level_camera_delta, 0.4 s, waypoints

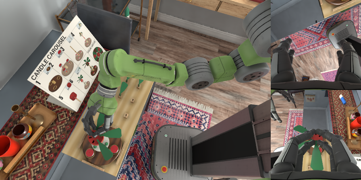R -120 597 134, -30 72 -62, -93 -6 37, 0, tips 18 -7 146, 18 7 146, -18 9 146, -18 -8 147. L -28 693 -109, -2 100 1, 70 1 71, 126, tips 18 74 147, 18 -74 147, -18 -74 147, -18 74 147. Base. Camera 894, 3 90 44, 100 -4 0

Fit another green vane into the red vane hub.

R500504500500500500500t500501499i500497499m500495498r500505498 L500500500 B500500500
